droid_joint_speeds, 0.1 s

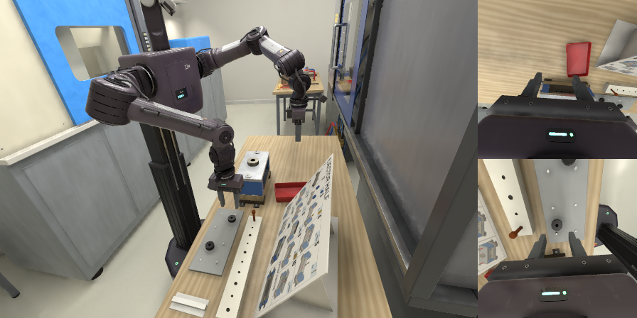R joints 96 46 -125 106 -59 -4 -133, 431 -224 88, 0 0 -100, -98 -20 0, 44. L joints 108 13 -120 69 -72 25 -21, 589 103 238, 0 0 -100, 25 -97 0, 62. Torso joints 857. Base. Camera 806 -739 624, -45 75 -49, 88 47 -10

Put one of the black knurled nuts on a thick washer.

[-0.17, -0.05, -0.06, -0.18, 0.16, -0.05, -0.15, 0.60, -0.01, 0.00, 0.00, 0.00, 0.01, -0.01, 0.00, 0.44, 0.006, 0.000, 0.000, 0.00]
